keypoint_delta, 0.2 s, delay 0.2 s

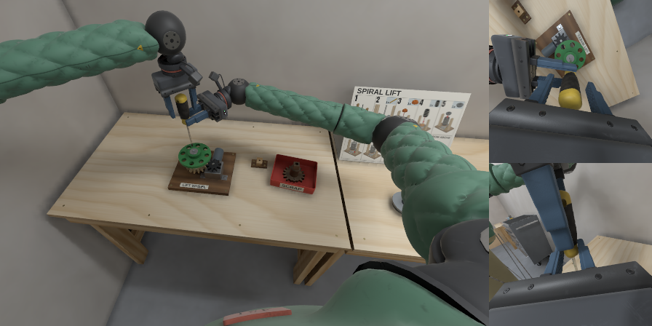R -180 438 554, -78 8 -62, -63 -1 78, 27. L -183 400 553, -2 100 1, -81 -1 -59, 62. Base. Head -18 49. Camera 720, 0 76 65, 100 0 0

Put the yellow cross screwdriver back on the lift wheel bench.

R500500500483500521516500479 L500471501499500499499499499 B500500500 E501500
